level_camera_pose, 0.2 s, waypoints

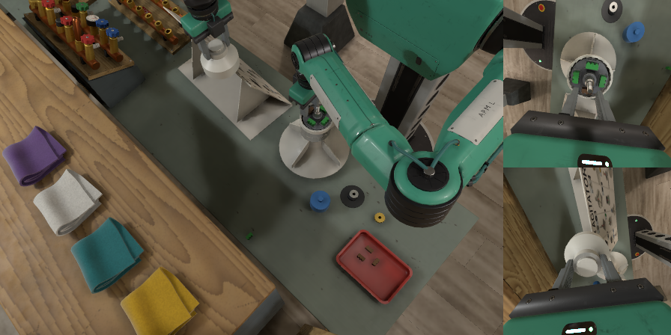R -169 713 634, 1 100 0, 78 -1 63, 51. L 62 844 527, 1 100 0, -69 0 -73, 34. Camera 1076, -10 92 39, 99 11 0
R458678409501600500578499563051 L515711382501600500431500427034

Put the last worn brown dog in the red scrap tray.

R458678408501600500578499563041 L515713382501600500431501427000
